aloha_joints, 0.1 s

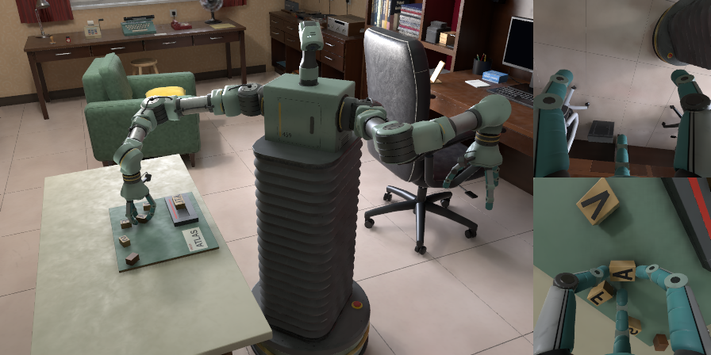R joints 77 68 -90 94 -123 92 108, 458 -453 34, 0 0 -100, 34 94 0, 39, tips 0 -28 147, 25 15 147, -22 13 147. L joints 100 24 72 114 -62 -122 -9, 164 588 251, 0 0 -100, 0 -100 0, 142, tips 0 82 147, 71 -41 147, -71 -41 147. Torso joints 350. Base. Camera 1472 645 927, -77 -44 -47, -48 88 -3
[1.746, 0.426, 1.258, 1.992, -1.079, -2.135, -0.153, 1.00, 0.000, 0.082, 0.147, 0.071, -0.041, 0.147, -0.071, -0.041, 0.147, 1.335, 1.193, -1.578, 1.632, -2.150, 1.606, 1.892, 0.27, 0.000, -0.028, 0.147, 0.025, 0.015, 0.147, -0.022, 0.013, 0.147, 0.350, 0.000, 0.000, 0.000]

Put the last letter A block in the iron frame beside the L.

[1.746, 0.426, 1.258, 1.992, -1.079, -2.135, -0.153, 1.00, 0.000, 0.082, 0.147, 0.071, -0.041, 0.147, -0.071, -0.041, 0.147, 1.346, 1.200, -1.579, 1.656, -2.154, 1.620, 1.885, 0.25, 0.000, -0.026, 0.146, 0.023, 0.013, 0.146, -0.021, 0.012, 0.146, 0.350, 0.000, 0.000, 0.000]
